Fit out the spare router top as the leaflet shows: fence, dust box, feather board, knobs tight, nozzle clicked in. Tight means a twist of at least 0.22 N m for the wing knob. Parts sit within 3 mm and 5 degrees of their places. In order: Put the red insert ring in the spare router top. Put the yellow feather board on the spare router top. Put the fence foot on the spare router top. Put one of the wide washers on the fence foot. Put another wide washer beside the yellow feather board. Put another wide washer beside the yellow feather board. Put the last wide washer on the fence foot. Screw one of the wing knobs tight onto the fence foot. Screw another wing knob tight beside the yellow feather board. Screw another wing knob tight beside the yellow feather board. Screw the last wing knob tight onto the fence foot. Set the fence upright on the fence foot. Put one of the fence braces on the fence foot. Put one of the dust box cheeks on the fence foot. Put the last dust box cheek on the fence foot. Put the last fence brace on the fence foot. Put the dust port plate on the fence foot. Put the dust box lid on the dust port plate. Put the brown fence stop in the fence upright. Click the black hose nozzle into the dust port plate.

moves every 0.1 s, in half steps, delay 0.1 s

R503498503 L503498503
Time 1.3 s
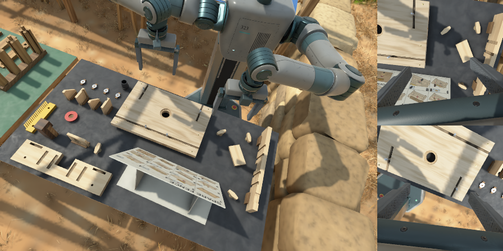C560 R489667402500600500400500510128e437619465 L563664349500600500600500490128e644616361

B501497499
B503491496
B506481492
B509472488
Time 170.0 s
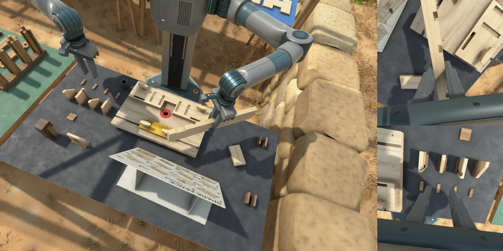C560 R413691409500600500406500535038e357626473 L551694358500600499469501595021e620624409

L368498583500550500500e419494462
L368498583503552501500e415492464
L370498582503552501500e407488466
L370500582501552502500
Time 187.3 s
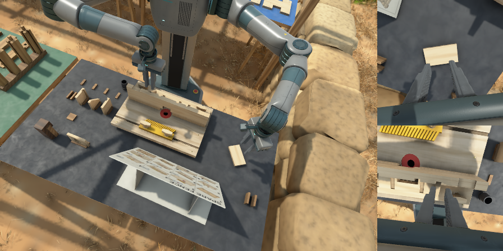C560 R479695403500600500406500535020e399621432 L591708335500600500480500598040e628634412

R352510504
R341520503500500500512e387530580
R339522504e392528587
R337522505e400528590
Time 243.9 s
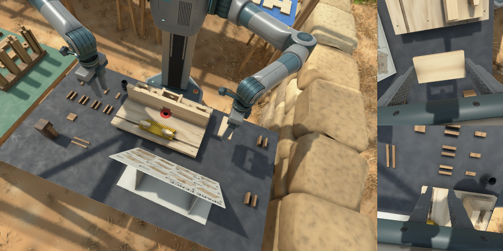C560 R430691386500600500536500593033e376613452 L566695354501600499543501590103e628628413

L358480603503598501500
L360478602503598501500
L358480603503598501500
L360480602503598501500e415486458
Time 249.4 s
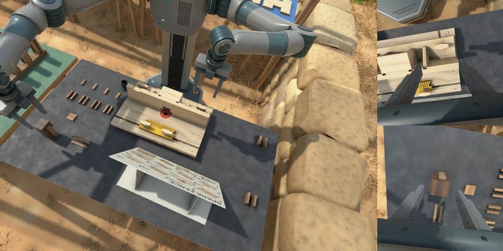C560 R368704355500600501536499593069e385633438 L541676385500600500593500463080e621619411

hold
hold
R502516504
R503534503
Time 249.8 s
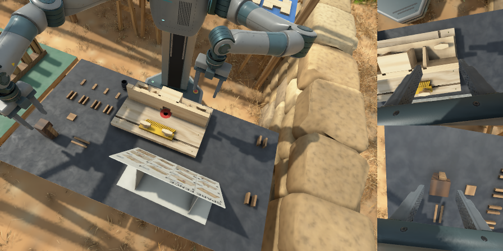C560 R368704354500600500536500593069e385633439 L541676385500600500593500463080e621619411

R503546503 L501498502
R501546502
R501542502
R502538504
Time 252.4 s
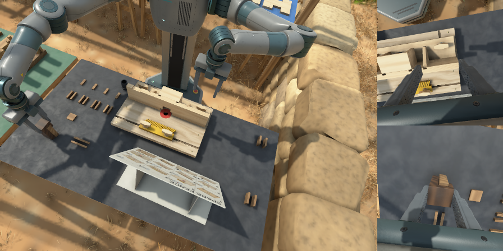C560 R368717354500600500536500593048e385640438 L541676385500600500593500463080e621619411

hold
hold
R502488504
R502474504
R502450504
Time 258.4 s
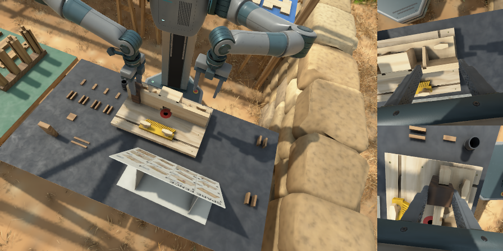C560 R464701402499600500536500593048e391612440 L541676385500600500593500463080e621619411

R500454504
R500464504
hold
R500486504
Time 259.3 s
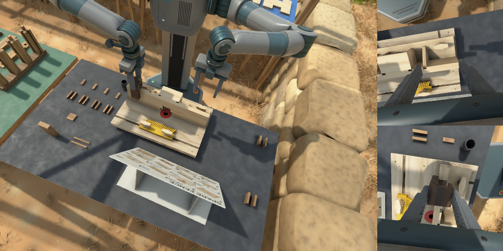C560 R464692402499600500536501593048e391608441 L541676385500600500593500463080e621619411

R500518504e502508495
R498524505
R498522505
R500520504
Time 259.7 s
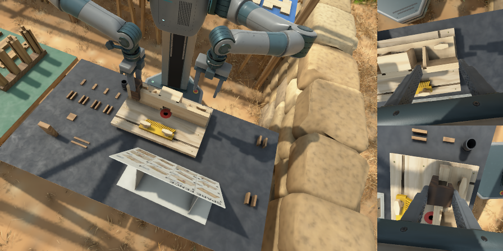C560 R464694402499600500536501593048e391608441 L541676385500600500593500463080e621619411

R500518504
hold
hold
hold
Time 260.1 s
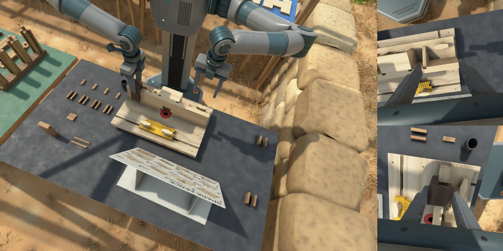C560 R464697402499600500536501593048e391609441 L541676385500600500593500463080e621619411

hold
R500512504
R500524504
R500528504
R500526504
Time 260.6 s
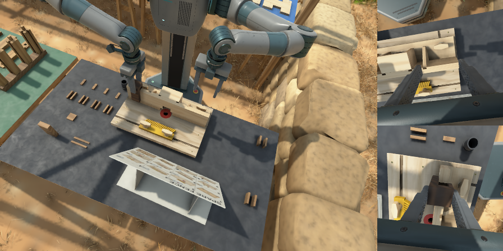C560 R464699402499600500536501593048e391610440 L541676385500600500593500463080e621619411

R500522504
R500518504
hold
R500510504
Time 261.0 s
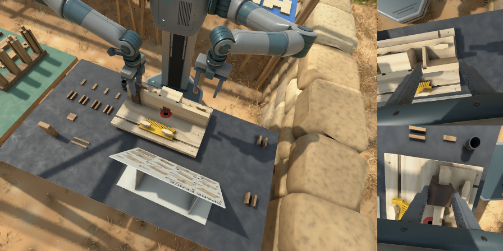C560 R464702402499600500536501593048e391613439 L541676385500600500593500463080e621619411

hold
hold
hold
hold
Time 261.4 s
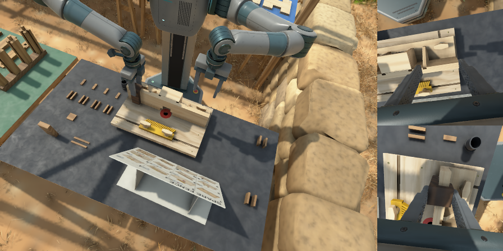C560 R464704402499600500536500593048e391613439 L541676385500600500593500463080e621619411

R500500504500500500519
hold
hold
R499500503
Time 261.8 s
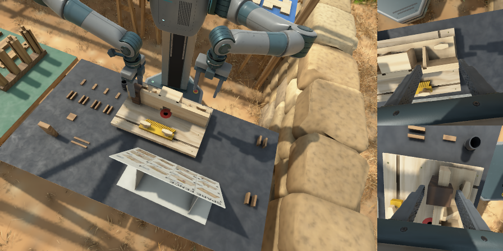C560 R464704402499600500536500593067e391613439 L541676385500600500593500463080e621619411

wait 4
R498498501
R497498499
hold
hold
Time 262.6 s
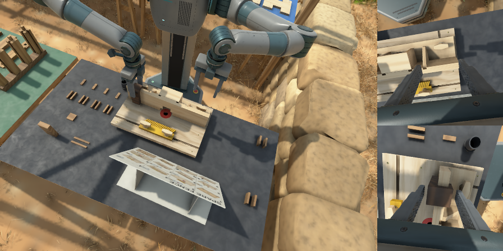C560 R464704402499600500536500593067e391614439 L541676385500600500593500463080e621619411

hold
hold
R499490503
R499476503
R499450503
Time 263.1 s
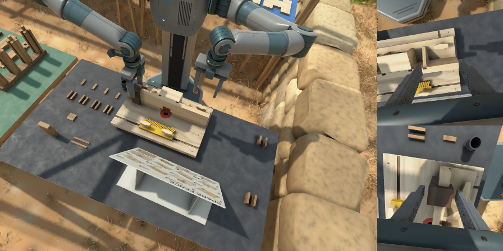C560 R464704402499600500536500593067e391613439 L541676385500600500593500463080e621619411

R497430503499498498500
R492424506498488490500
R481432511495474480500e443492548
R465462520494454463500
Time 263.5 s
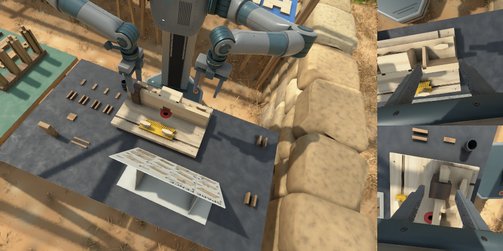C560 R463693402502600499533500595067e389609442 L541676385500600500593500463080e621619411

R450488530494436448500
R440510537497424440500
R435520541501420436487
R434524544507420435500
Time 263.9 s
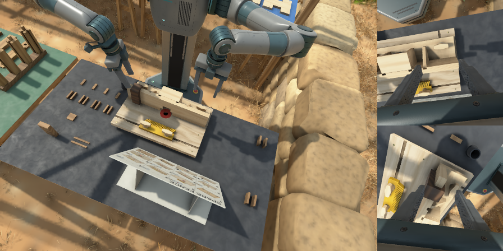C560 R457691406524597500504498600067e371618455 L541676385500600500593500463080e621619411

R432524549516418435500
R430526550524418436500e476600520
R428530553529418438500
R430538550532424446500
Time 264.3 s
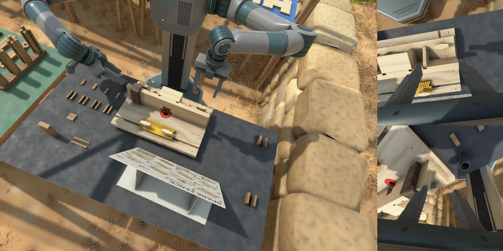C560 R444696414553580528455498589054e360637465 L541676385500600500593500463080e621619411

R440552543530436455500
R456568533523450469500
R473586523517468484500
R489598518e529556471
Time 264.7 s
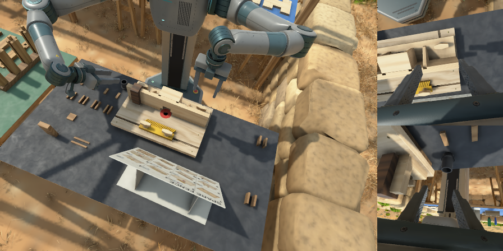C560 R435704420556560557428501569054e364650460 L541676385500600500593500463080e621619411

R504598518504492498500e519546485
R508582518
R510552513
hold
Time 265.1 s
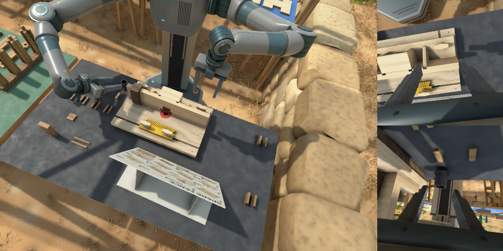C560 R435719423554557562425500566054e367658457 L541676385500600500593500463080e621619411

hold
hold
hold
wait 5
R509506511
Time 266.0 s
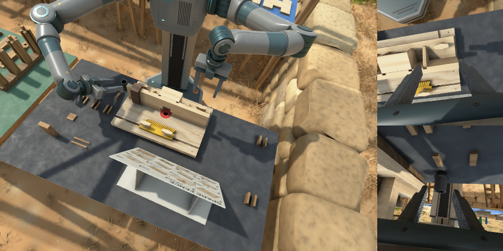C560 R436721423554557562424500565054e367660457 L541676385500600500593500463080e621619411

R517516523
R524526533
R528530538
R531532539
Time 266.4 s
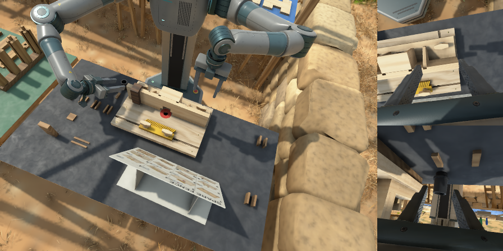C560 R438724426554557562424500565054e367661458 L541676385500600500593500463080e621619411

R530530537
R525524530
R516516521
hold
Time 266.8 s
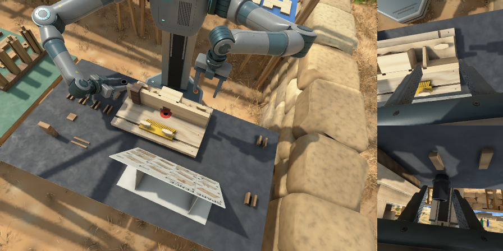C560 R443729431554557562424500565054e366664460 L541676385500600500593500463080e621619411

R505504506
hold
hold
hold
R501498502500500500460
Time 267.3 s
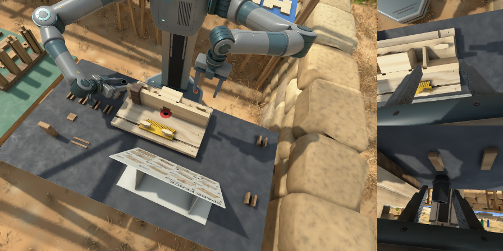C560 R443730432554557562424500565054e366665460 L541676385500600500593500463080e621619411

R499498503500500500460
R499498503500500500460
R501498502500500500490
R501498502500500500490
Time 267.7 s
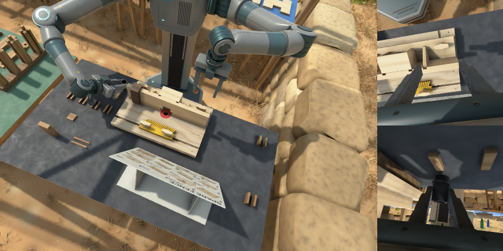C560 R443730432554557562424500565033e366665461 L541676385500600500593500463080e621619411

R501498502500500500490
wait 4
R501490502
R501478502
R501456502
R501436502e495468498
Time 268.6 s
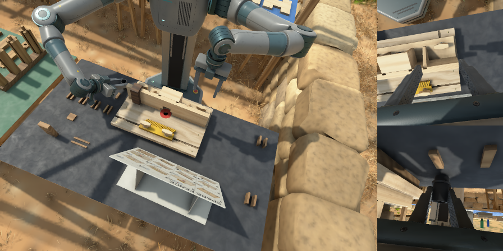C560 R443728432554557562424500566033e366664461 L541676385500600500593500463080e621619411

R503416503498500501500e491454500
R510404507495498504500
R528414518487496510500
R549432530478492519500
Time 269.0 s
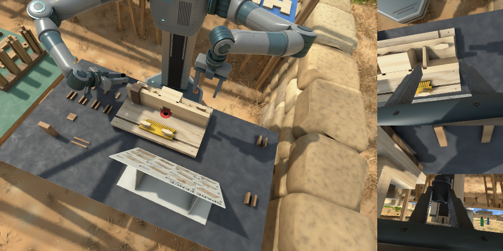C560 R444715432553559561424500565033e364658461 L541676385500600500593500463080e621619411

R579462547463490530500
R601486557450486539500
R618500560440484543500e554426431
R624506553434482544500e587418403
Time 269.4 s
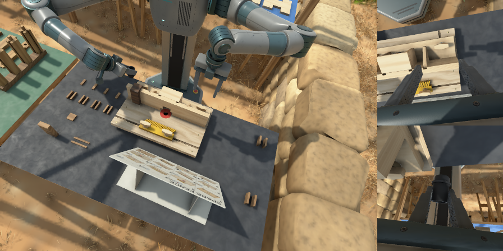C560 R454710438540575553421499561033e364648459 L541676385500600500593500463080e621619411

R624506535432482543500e623412380
R624506516432482540500
R620504489433482535500e699428367
R619500467432484534500e721434378
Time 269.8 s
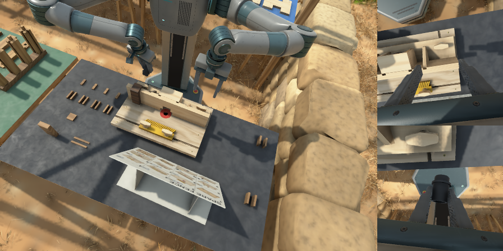C560 R476711444511597520415499552032e381635441 L541676385500600500593500463080e621619410

R619498443430484534500e741436396
R622496420427482533500e754438421
R624494401425482532500e758442447
R625492390424482531500
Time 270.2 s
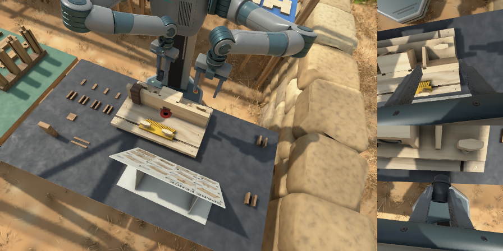C560 R495711434491598483410499544032e418624423 L541676385500600500593500463080e621619410

R604498397433484526500
R574508413449488519500
R540512440467492511500
hold
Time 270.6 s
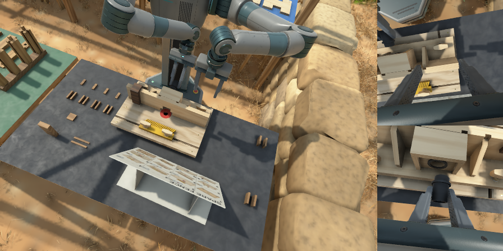C560 R511712418480585451407499537032e453619419 L542676385500600500593500463080e621619410

R502504486
hold
hold
hold
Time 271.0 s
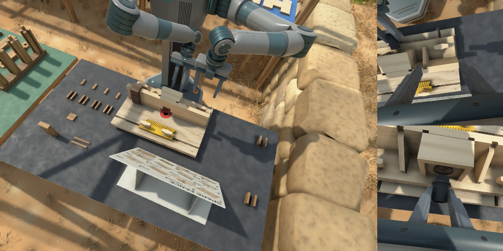C560 R512713415480582446407500536032e458619419 L541676385500600500593500463080e621619410

hold
hold
hold
R496500502
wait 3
R492498493
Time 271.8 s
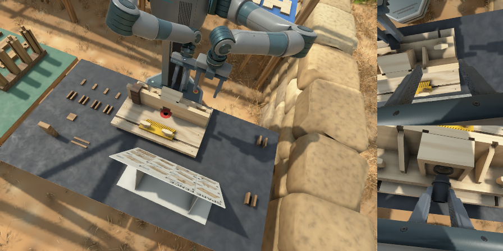C560 R512713415479582446407500536032e458620419 L541676385500600500593500463080e621619410

R490498483502500499500
R488498479
R489498481
R491498484
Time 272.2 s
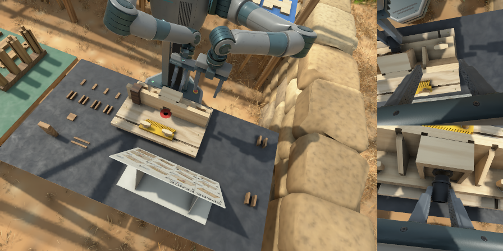C560 R511713413480582447407500536032e455619419 L541676385500600500593500463080e621619410

R493496485
hold
R496498495
hold
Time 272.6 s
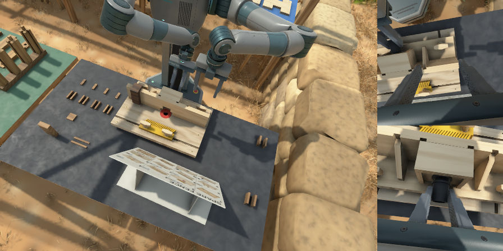C560 R510713410480582447407500536032e453619419 L541676385500600500593500463080e621619410

hold
hold
R497498499
R495498494
R495498489
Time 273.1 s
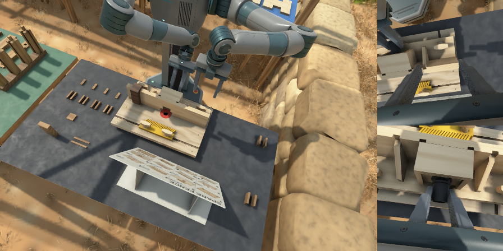C560 R509713410480582447407500536032e453619419 L541676385500600500593500463080e621619410

R493498485
R493500485
R491500484
R490500478
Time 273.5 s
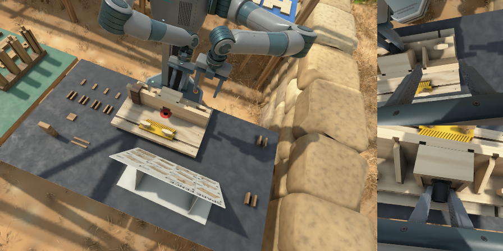C560 R509713408480583448407500536032e451619419 L541676385500600500593500463080e621619410

R489502476
R489502476
hold
R492504488
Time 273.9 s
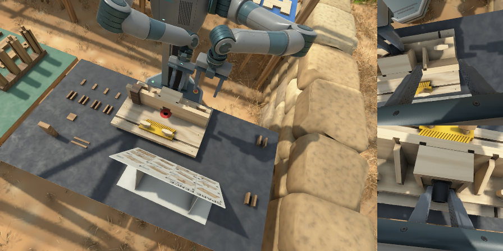C560 R509713408480583448406500535032e450619419 L541675386500600500593500463080e621619410

R496504495
R497504503
R499502507
R500502509
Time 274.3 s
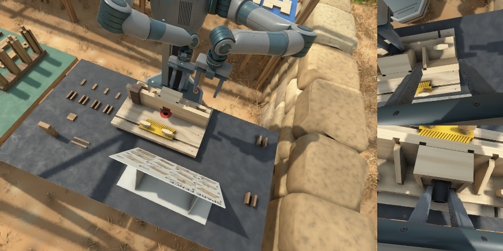C560 R509713408480583448407500536032e450619419 L541676385500600500593500463080e621619410

R500500509
hold
hold
hold
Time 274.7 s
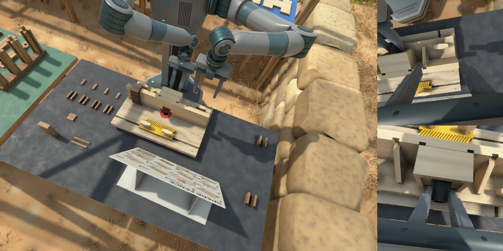C560 R509713408480582447407500536032e452619419 L541676385500600500593500463080e621619410

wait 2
R499498503
R498498501
hold
R498498501500500500519
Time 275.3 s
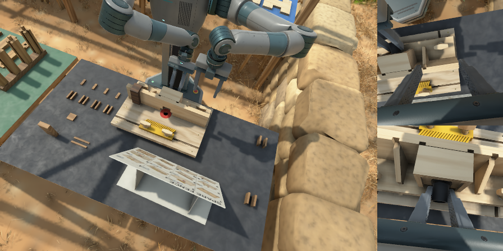C560 R509713408480582447407500536032e452619419 L541676385500600500593500463080e621619410

hold
hold
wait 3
R502490508
R503478516
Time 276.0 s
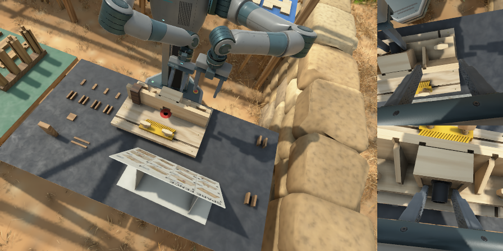C560 R509713408479582447407500536051e452619419 L541676385500600500593500463080e621619411

R510456531
R513432542500500500528
R516406550
R515386548
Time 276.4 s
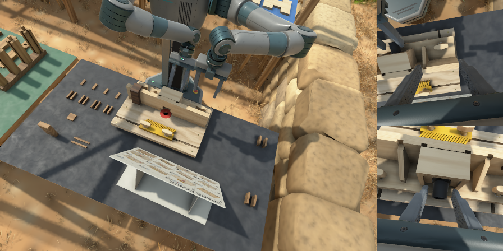C560 R510708412480582447407500536063e453615420 L541676385500600500593500463080e621619410

R510368537
R505362526
R501380517
R501408511
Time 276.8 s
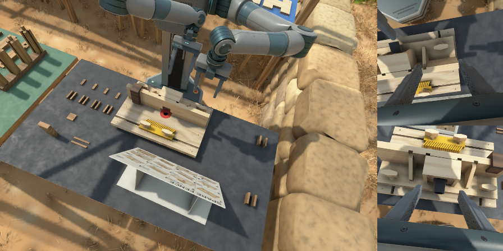C560 R513688418480582447407500535079e453602424 L541676385500600500593500463080e621619410

R499444507
hold
hold
R499496503
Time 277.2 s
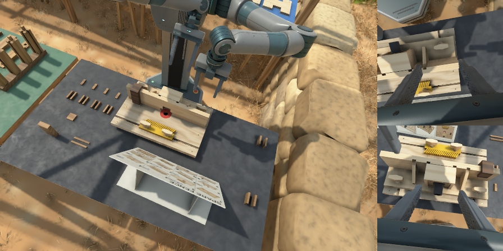C560 R513677419480582447407500536079e451595427 L541676385500600500593500463080e621619410

hold
hold
hold
hold
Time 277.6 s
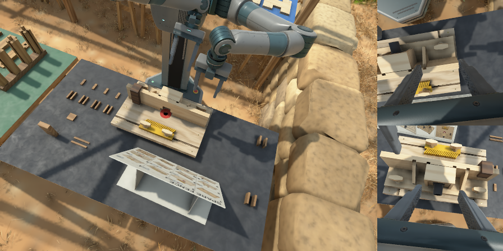C560 R513677419480582447407500536079e451595427 L541676385500600500593500463080e621619410

hold
hold
hold
hold
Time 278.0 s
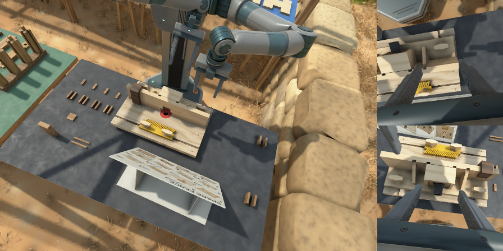C560 R513677419479582447407500536079e451595427 L541676385500600500593500463080e621619410

done
